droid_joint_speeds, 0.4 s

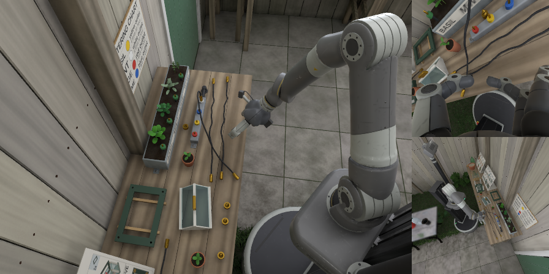R joints 34 31 9 127 55 40 -10, 531 -44 102, 34 49 -80, 15 -87 -47, 24, tips 0 -25 158, 30 122 159, 0 22 160, -30 124 157. Torso joints 796. Base. Camera 164 471 1150, 36 -35 -87, -73 -68 -3

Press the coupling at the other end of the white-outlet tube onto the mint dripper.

[-0.59, -0.14, -0.32, 0.07, -0.60, -0.03, 1.11, 0.84, 0.000, 0.000, 0.000, 0.000, 0.000, 0.000, 0.000, 0.000, 0.000, 0.000, 0.000, 0.000, 0.000, 0.000, 0.000, 0.000]
